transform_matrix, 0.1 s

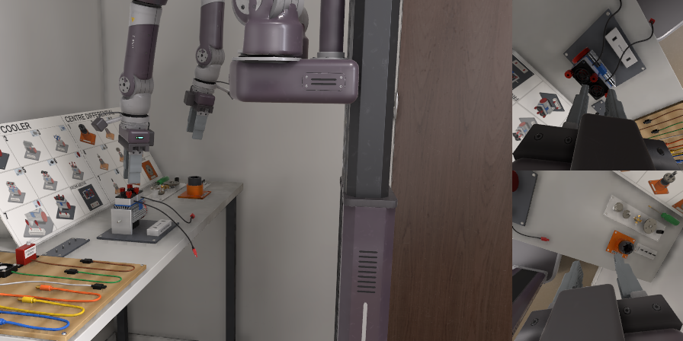R 322 -305 984, 24 -12 -96, 48 -85 22, 52. L 410 -24 904, 11 -7 -99, -58 80 -12, 29. Base. Camera -41 1166 1159, 12 -97 -19, -99 -12 1
right matrix: 0.842 0.484 0.238 0.322 0.520 -0.846 -0.119 -0.305 0.144 0.223 -0.964 0.984; gripper: 0.052
left matrix: -0.806 -0.583 0.106 0.410 -0.590 0.804 -0.067 -0.024 -0.046 -0.117 -0.992 0.904; gripper: 0.029
base: 0.000 0.000 0.000

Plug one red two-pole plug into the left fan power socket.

left matrix: -0.702 -0.698 0.144 0.412 -0.711 0.697 -0.086 -0.013 -0.040 -0.163 -0.986 0.906; gripper: 0.032
